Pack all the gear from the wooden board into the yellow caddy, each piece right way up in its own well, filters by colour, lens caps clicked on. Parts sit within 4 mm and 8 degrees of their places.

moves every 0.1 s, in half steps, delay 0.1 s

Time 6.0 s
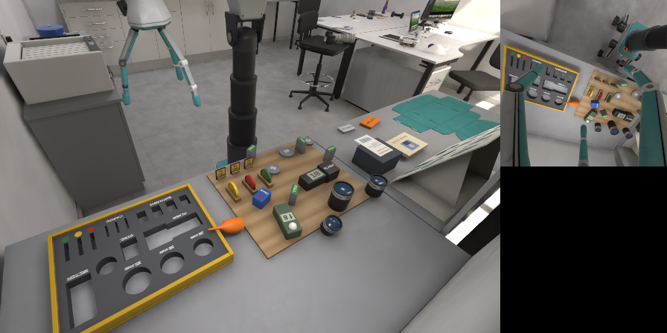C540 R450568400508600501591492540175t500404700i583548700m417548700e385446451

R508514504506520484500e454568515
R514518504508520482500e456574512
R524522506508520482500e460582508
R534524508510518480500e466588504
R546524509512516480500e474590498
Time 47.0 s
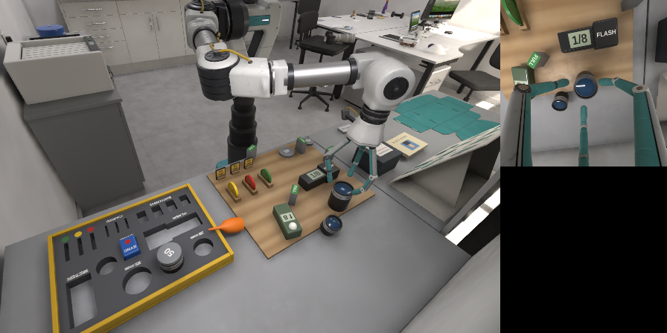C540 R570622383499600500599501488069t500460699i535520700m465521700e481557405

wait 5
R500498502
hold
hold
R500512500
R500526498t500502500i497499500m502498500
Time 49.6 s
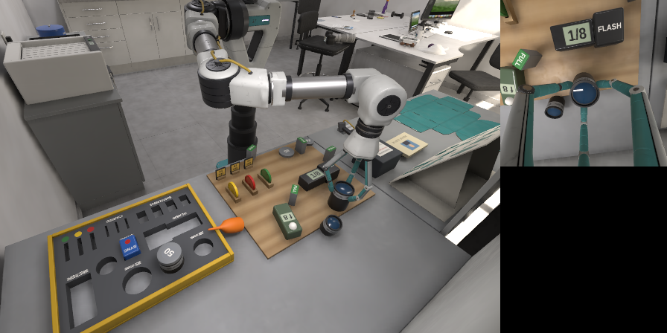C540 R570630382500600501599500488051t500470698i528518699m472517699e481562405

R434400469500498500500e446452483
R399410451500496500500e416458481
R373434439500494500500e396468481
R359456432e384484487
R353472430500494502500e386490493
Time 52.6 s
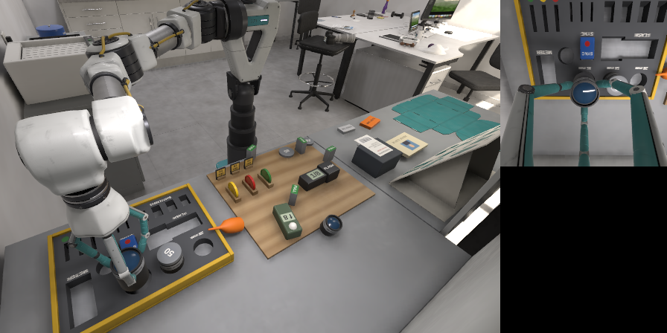C540 R440621317499600501600501505051t500470698i529518699m473518699e421553408

hold
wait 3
R502492508
hold
hold
hold
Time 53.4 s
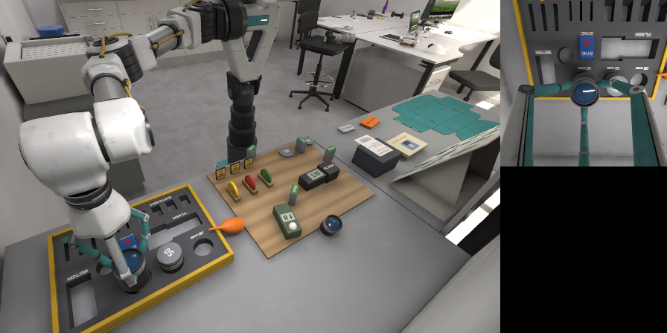C540 R441621318499600500600501505051t500470698i529518699m473518699e421553409

hold
R500496506500500498500
R498498506502500494500t500536488i448470475
R496504506
R498506506502500494500
R500508506
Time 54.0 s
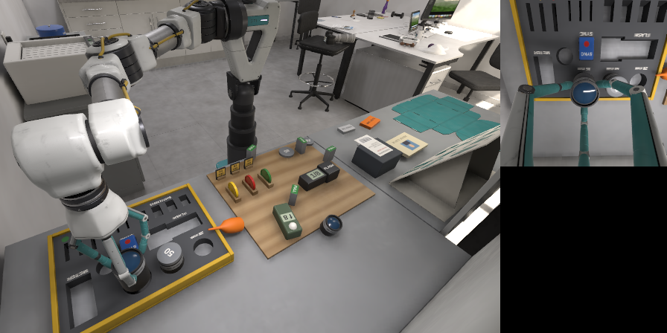C540 R440622318501600501600499505051t500470698i529518699m473517699e420553409

R502506506
R502508506
R502508506
R500508506
R500508506i448469474
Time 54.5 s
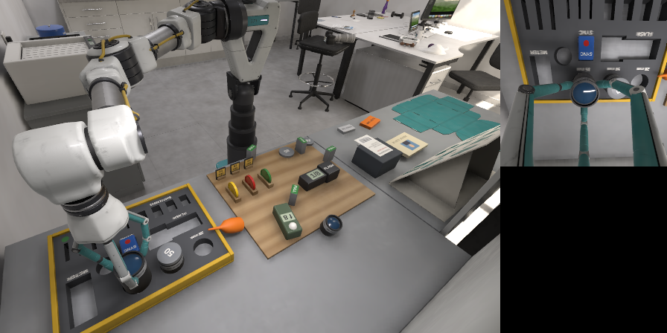C540 R440625318503600502600497505051t500470698i528518699m473517699e420555409

R500508506
R502508506
R502508506
R502508506e512498496
R502506506e512500498
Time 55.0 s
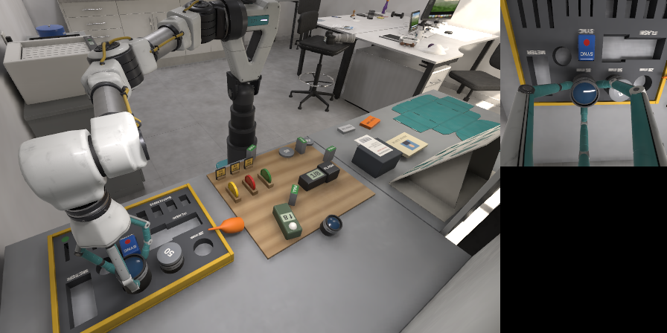C540 R440628318503600502600497505051t500470698i528518699m473517699e420556409

hold
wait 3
Rt500519495i472483491m528485491
Rt500501500i500500501m500500501
Rt500499500i501500500m499500500
Rt500499500i501501500m499501500
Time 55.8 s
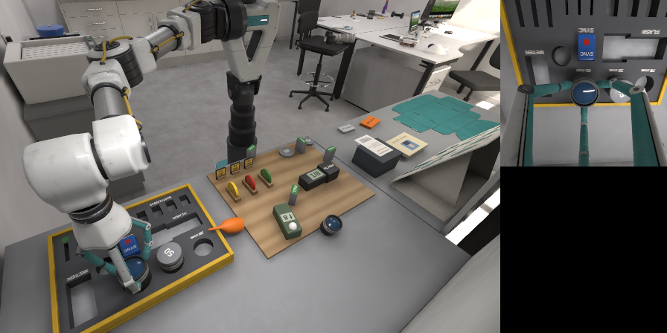C540 R440629318503600502600497505055t500468698i530519700m471518700e420556409

Rt500499499i501501499m499501499
R500492504t500498500i501501500m499501500
R500476504t500497500i502501500m498501500
R502458506i502501500m498501500
R510442508t500498501i502500500m498501500
R522434514t500498501m498500500
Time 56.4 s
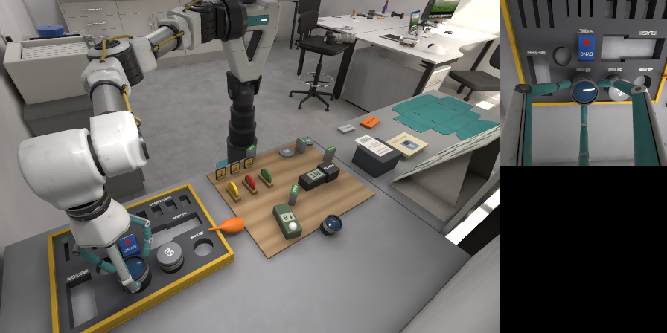C540 R440625318503600502600497505062t500464698i533520700m468520699e420554409

R562444525500504502500t500498501
R602462539500506504500
R637482548500510504500e522498490
R655494554502510504500t500502500i498498500m502498500
R661502558502512502500t500505500i494496499m506496499
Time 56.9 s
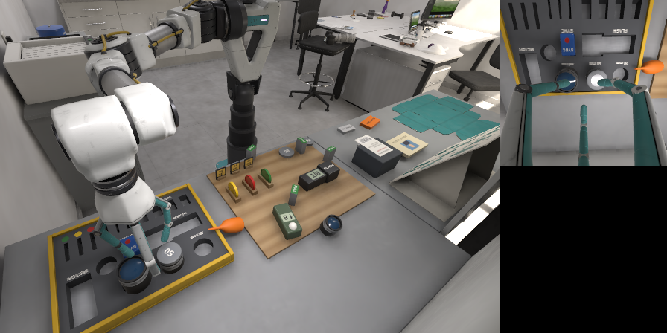C540 R454618323501600501600499502065t500462699i533520700m467520699e421552409

R665506558502510502500t500518496i477487494m522487494
R663508558502512502500t500502500i496498500m503498500
R665508558502512502500t500495501i506504502m494504502
R663508558502512502500e588508479
R663508558502510502500e596506481
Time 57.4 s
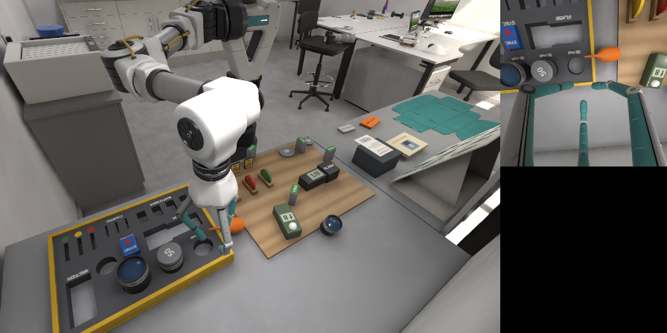C540 R487619333499600502600501494048t500468699i525515699m474515699e432554405

R663506558502510502500e606504483
R663508558502510502500i501500500e612510489
R663508558502512502500e622510493
R663508558502512502500e630506499
R663508558502512504500e638504508
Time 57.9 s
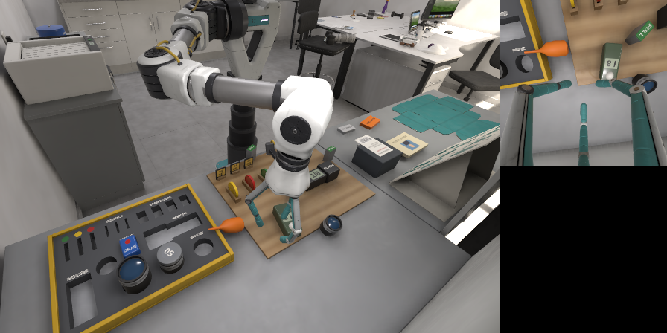C540 R520621344497600504599503486056t500465699i530517700m470517699e453556402

R663510556502510502500e644502516
R657518554500510502500e646504524
R643526550500510502500
R604536541
R564542525
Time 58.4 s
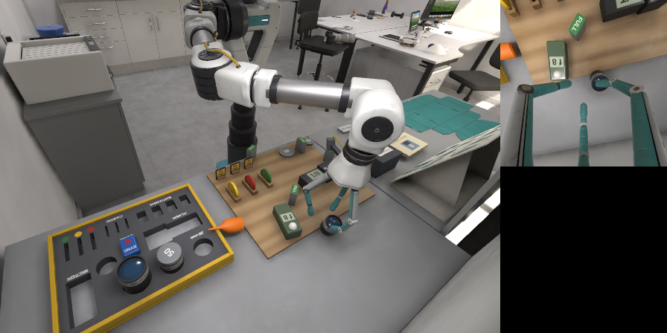C540 R553625355495600506598506479057t500465699i530517700m470517699e481556405

R528532514500502500500
R510518506
hold
hold
hold
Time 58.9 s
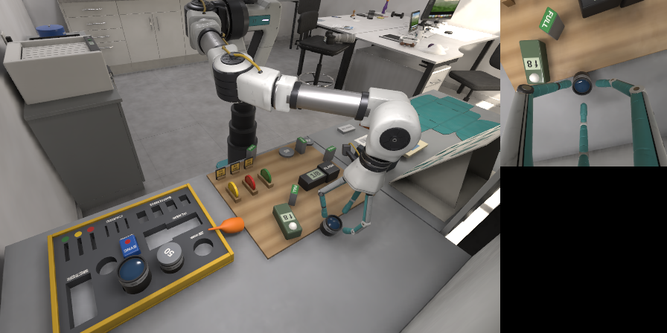C540 R561631357495600507597507477057t500465699i530517700m470517699e490559408

hold
hold
hold
R498498502
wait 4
R496512504
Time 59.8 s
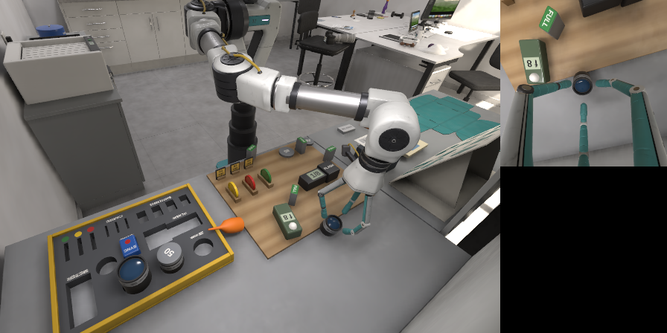C540 R561631357495600507597506477057t500465699i530517700m470517699e490559408

R494526506t500502500i497498500m502498500
R492540508t500504500i495497500m504497500
R492540510t500504500
R494530510t500504500i495497500m504498500
Rt500504500i499500500m504498500
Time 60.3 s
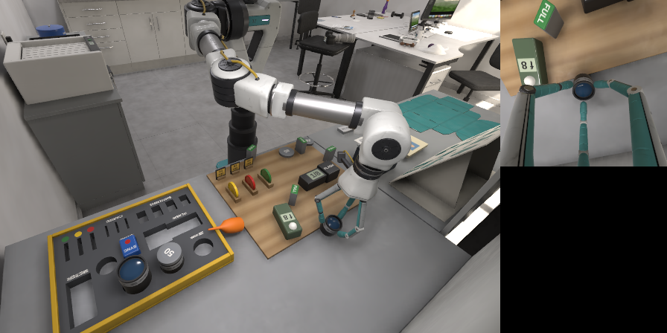C540 R560637358495600507597506477048t500469699i526515700m474515699e488562408

Rt500504500m504498500
Rt500499500i499499499m501500500
Rt500514496i479487493m518489494
Rt500530490i461477483m536478484
Rt500541484i449470474m549472474
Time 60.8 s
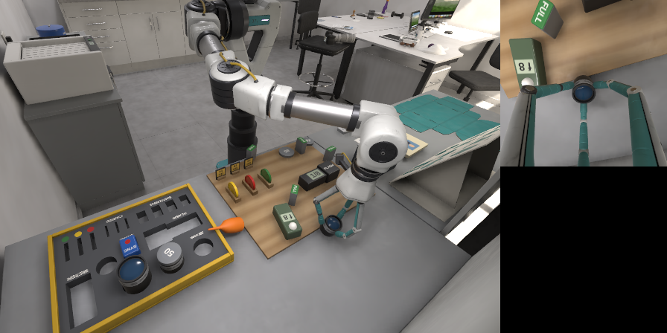C540 R559639358495600507597506477042t500472699i524514699m477513699e488563408

hold
Rt500538485i451470474m549472474
Rm548471474
R500488504t500537486
R500470504
R490446500498504498500
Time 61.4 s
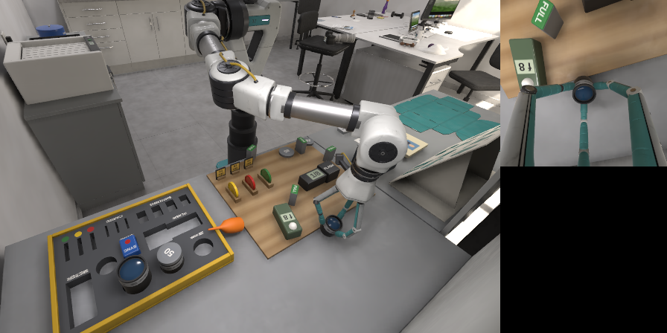C540 R559638358495600507597506477040t500474698i523515699m478514699e488563408

R468420496496508498500e456464480
R434412489494516496500
R396418481492526496500
R364436476492534496500
R346458472490538496500i452468474
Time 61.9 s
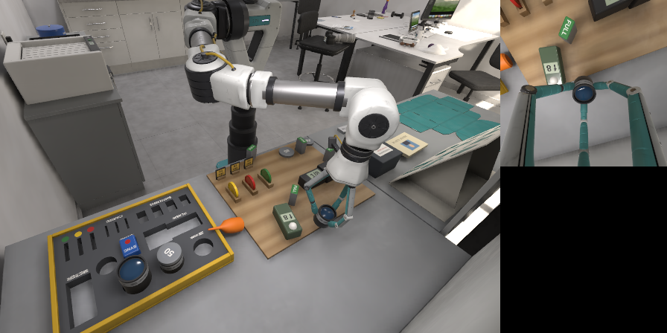C540 R548624355498600503594503467040t500474698i523515699m478514699e475558403

R340472470490540496500e340498498
R340482470488542496500e346498508
R340482470488542496500e354496516
R340484472488542498500e362496524
R340486472488540500500e370498531
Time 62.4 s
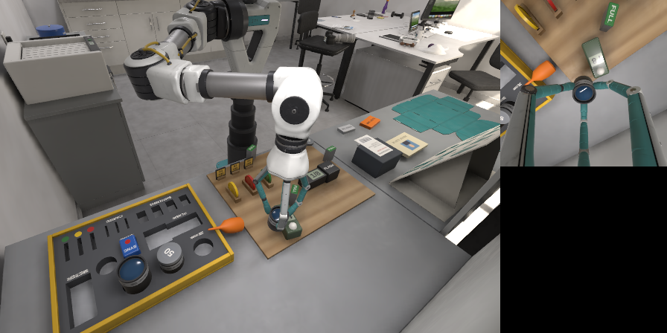C540 R512619348501600494579496439040t500474698i523515699m478514699e436557404

R340488470488540500500e380494535
R344492470488540502500
R348498472488540502500
R372512477490534502500
R410530485492524502500
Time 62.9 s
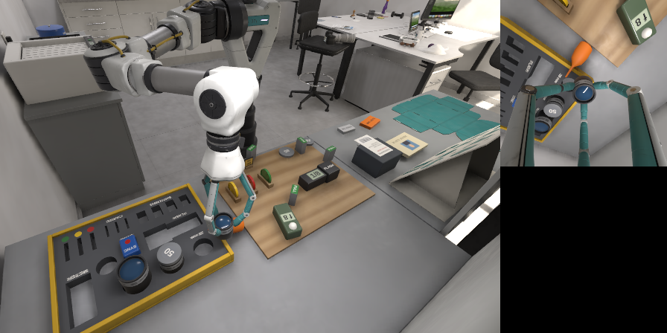C540 R481619341497599486560490420040t500474698i523514699m478514699e414556412

R450544493
R478550498
R492542502498502500500
hold
R500508504
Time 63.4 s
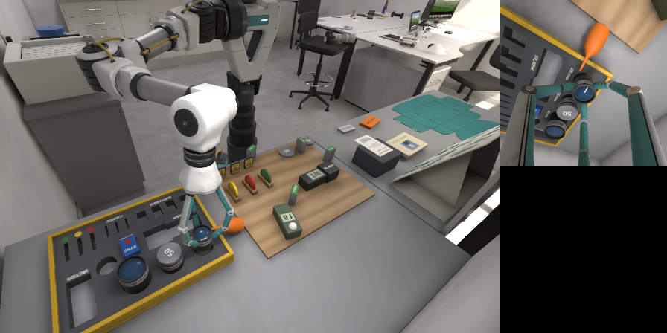C540 R474628339496599484555489417040t500474698i523514699m478514699e410559415

hold
hold
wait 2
R502500504502500498500m548471473
R500506504
R500508502502500498500
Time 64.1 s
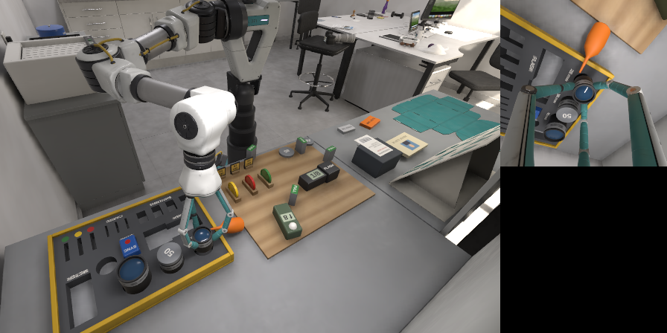C540 R474629340497599484555489417040t500474698i523514699m478514699e409559415

R500510502
R500510504500500498500
R500510504
R500510504
R500510502
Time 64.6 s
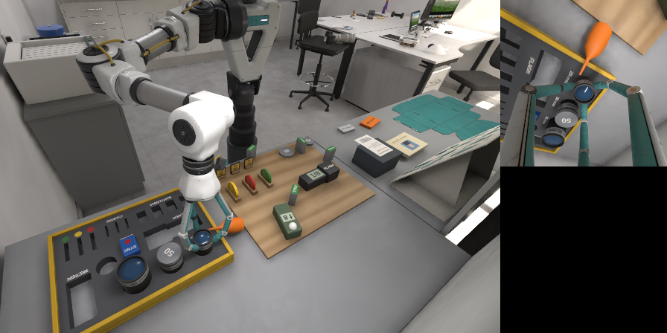C540 R474632340498599485555489417040t500474698i523514699m479514698e409560415

R500510502
R500510504
R500510504
R502510504
R502510504
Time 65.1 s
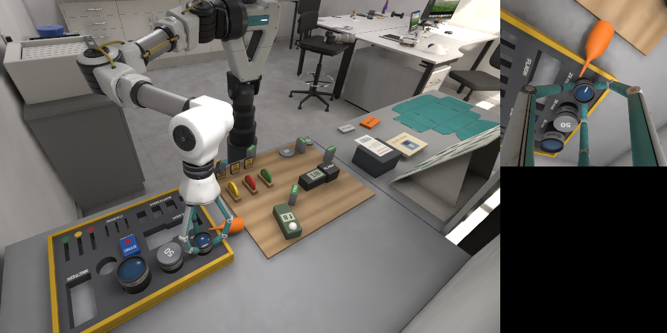C540 R474635340498599485555488417040t500474698i523514699m479514698e409561415

R502510504t500537487m547470474
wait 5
Rt500528491i462476483m537476482
Rt500510498i487491496m513492496
Rt500499500i501500500m500500501
Rt500499500i501501500m499501500
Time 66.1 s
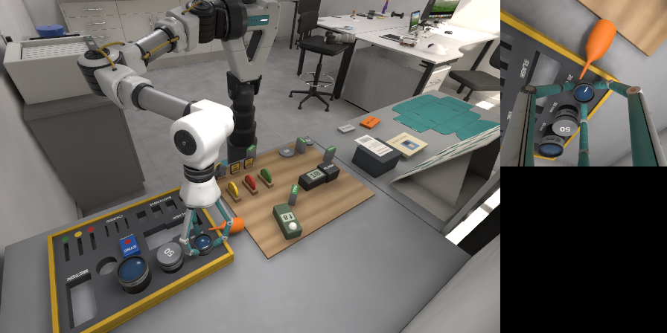C540 R474637340498599485555489417042t500473698i524514699m478514699e409562415

Rt500499500i501501500m499501500
R500494502t500499500i501501500m499501499
R500478502t500498500i501501500
R502460504e502484496
R514442510502502500500
R532436520t500497500i503501500m496502500
